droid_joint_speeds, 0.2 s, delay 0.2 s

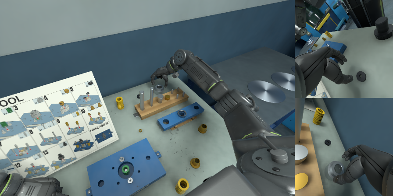R joints 47 47 -32 66 77 -69 -39, 612 -365 62, 0 0 -100, 78 62 0, 56, tips 12 5 105, 20 74 106, 5 74 105, -8 33 56, -18 32 50. L joints 77 70 -100 128 109 -58 -71, 305 176 54, 0 -1 -100, 45 89 -1, 40, tips 13 -13 105, 20 -66 106, 6 -66 106, -8 -34 56, -18 -32 50. Torso joints 715. Base. Head -27 46. Camera 125 -37 556, 62 -32 -72, -46 -89 0

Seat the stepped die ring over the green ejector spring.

[0.00, 0.00, 0.00, 0.01, 0.00, 0.00, 0.01, 0.31, 0.000, 0.000, 0.000, 0.000, 0.000, 0.000, 0.000, 0.000, 0.000, 0.000, 0.000, 0.000, 0.000, 0.000, 0.000, -0.02, 0.00, 0.00, -0.01, 0.00, 0.00, -0.03, 0.50, 0.000, 0.000, 0.000, 0.000, 0.000, 0.000, 0.000, 0.000, 0.000, 0.000, 0.000, 0.000, 0.000, 0.000, 0.000, 0.000, 0.000, 0.000, 0.00, 0.00, 0.00]
